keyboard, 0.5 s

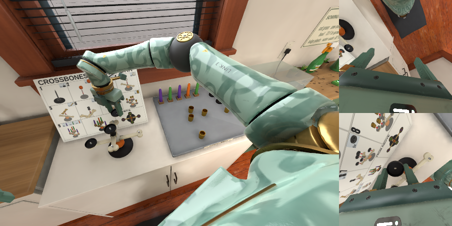R -238 400 372, -1 100 0, 92 1 -40, 44. L -348 290 -12, 0 100 0, -45 0 -89, 110. Base. Head -37 48. Camera 552, 0 74 67, 100 0 0

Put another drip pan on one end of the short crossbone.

R> a2 s1 q1 x5
